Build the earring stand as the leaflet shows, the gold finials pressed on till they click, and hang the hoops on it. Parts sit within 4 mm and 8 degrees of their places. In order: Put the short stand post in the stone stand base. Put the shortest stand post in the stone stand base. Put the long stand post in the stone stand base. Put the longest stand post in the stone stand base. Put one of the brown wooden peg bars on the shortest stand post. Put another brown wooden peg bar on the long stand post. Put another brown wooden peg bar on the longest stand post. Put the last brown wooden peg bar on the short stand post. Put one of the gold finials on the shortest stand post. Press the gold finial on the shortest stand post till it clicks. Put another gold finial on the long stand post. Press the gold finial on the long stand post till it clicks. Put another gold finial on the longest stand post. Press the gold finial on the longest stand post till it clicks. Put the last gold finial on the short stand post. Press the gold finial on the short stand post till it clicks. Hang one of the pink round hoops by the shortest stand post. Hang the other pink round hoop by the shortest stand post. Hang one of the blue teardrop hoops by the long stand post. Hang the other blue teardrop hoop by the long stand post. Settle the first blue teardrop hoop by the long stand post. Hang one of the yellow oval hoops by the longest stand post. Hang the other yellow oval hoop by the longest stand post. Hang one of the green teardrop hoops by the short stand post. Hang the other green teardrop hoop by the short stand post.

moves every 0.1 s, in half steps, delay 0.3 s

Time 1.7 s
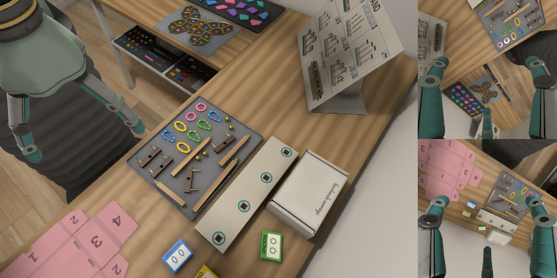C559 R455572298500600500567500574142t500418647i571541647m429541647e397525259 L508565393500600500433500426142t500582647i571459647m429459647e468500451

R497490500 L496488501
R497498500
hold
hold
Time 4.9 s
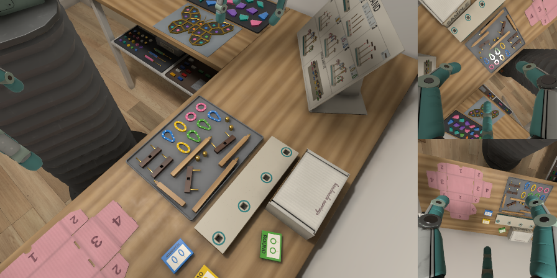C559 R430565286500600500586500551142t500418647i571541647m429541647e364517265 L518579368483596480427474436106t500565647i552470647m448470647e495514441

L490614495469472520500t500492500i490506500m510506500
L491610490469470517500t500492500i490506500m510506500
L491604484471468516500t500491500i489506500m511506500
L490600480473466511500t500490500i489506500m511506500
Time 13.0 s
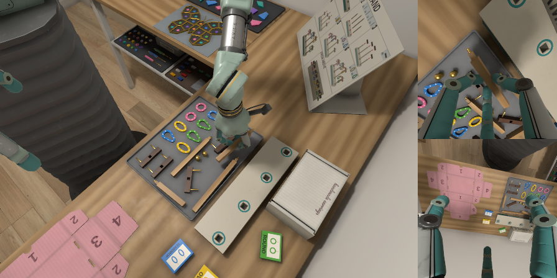C559 R430565286500600500586500551142t500418647i571541647m429541647e363517265 L516659338516599498562488423017t500518647i513492645m486492646e508564400

L487478453499530463500
L487478447499530463500
L484480441499530463500
L482480435498528462500
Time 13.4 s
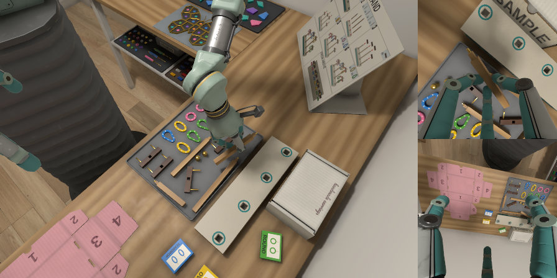C559 R430565286500600500586500551142t500418647i571541647m429541647e364517265 L516654332535593491544475413017t500518647i513492645m486492646e508564397

L481482431498528462500
L481482428498528462500
L481480425499528463500
L479480424500526462500
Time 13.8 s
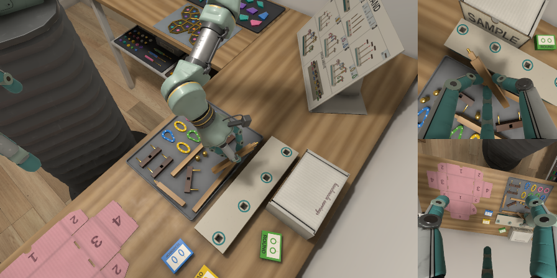C559 R430565286500600500586500551142t500418647i571541647m429541647e364517265 L514651322552584483522468408017t500518647i513492645m486492646e507567389

L478480420500526462500
L477482418499526460500
L477482418499526460500
L477482421501526459500
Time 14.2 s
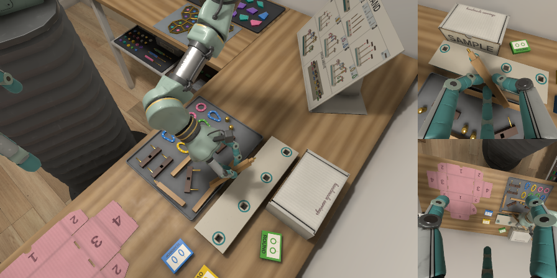C559 R430565286500600500586500551142t500418647i571541647m429541647e364517265 L512648310565571473500464407017t500518647i513492645m486492646e504572379

L477482424501524459500
L478484428499524457500
L479486435499522457500
L480490442502522458500
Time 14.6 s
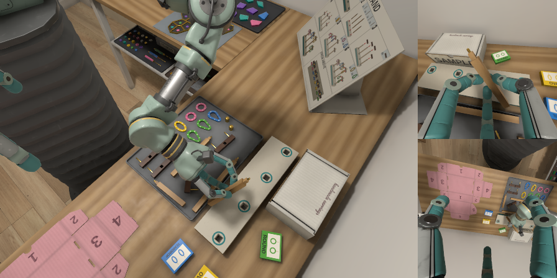C559 R430565286500600500586500551142t500418647i571541647m429541647e364517265 L508645296574555462478466408017t500518647i513492645m486492646e499577368

L481492447502520458500
L484496453502520458500
L485500460502520458500e461522454
L489504470502520458500
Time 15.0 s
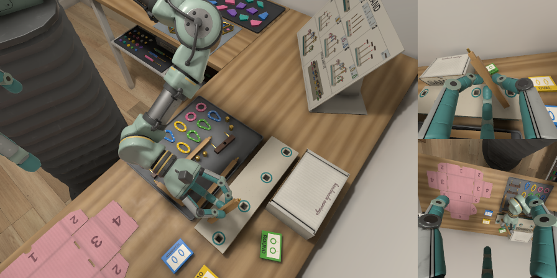C559 R430565286500600500586500551142t500418647i571541647m429541647e364517265 L505643284580536452459474413017t500518647i513492645m486492646e492581359

L491508478502518458500
L494512487502516460500
L493512493502514466500
L494508497501510477500
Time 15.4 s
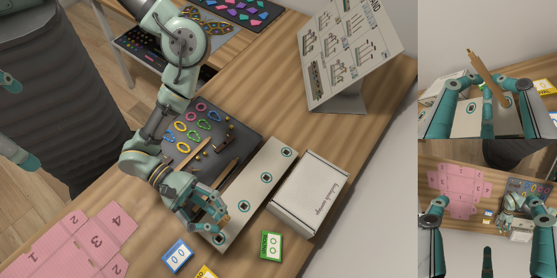C559 R430565286500600500586500551142t500418647i571541647m429541647e364517265 L503643276580517443444486418017t500518647i513492645m486492646e486585352

hold
hold
hold
hold
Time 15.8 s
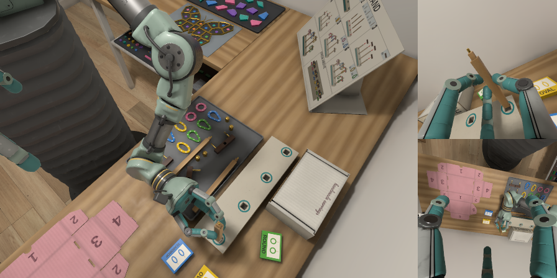C559 R430565286500600500586500551142t500418647i571541647m429541647e364517265 L502645274577501436436499423017t500518647i513492645m486492646e481590350

L499500501501504501500
L499504501501506501500
L500508503503508500500e501504507
L500510503e498510510
L500510503
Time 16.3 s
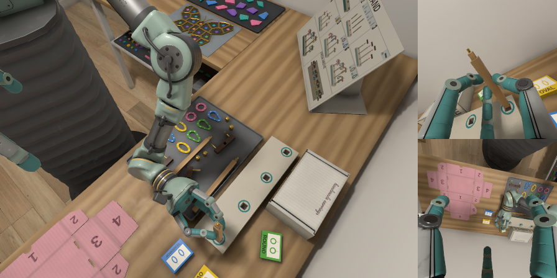C559 R430565286500600500586500551142t500418647i571541647m429541647e364517265 L502645274576500435435500424017t500518647i513492645m486492646e481590350

L499510501500502500500
L496510501
L496510501
L497510503
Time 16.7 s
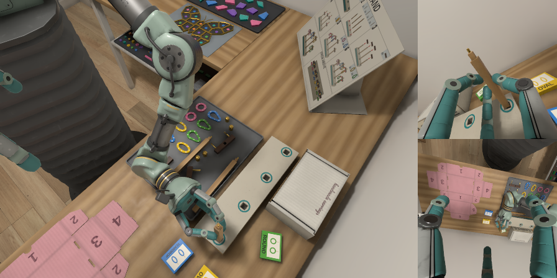C559 R430565286500600500586500551142t500418647i571541647m429541647e364517265 L503647274574501433433501426017t500518647i513492645m486492646e481591352

L499510501
L499510501
L499510501
L496510501
